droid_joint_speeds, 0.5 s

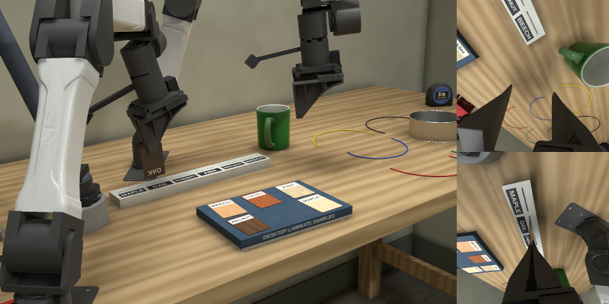R joints 85 35 66 68 102 45, 106 138 88, 22 17 -96, -62 79 0, 0. L joints 1 19 81 74 90 -3, 398 295 121, 10 -1 -100, 7 100 0, 75. Camera 323 -837 397, -7 95 -31, 100 6 -4

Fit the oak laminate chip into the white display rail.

[0.00, 0.00, 0.11, -0.10, 0.00, 0.02, 1.00, 0.00, 0.00, 0.00, 0.00, 0.00, 0.00, 0.00]
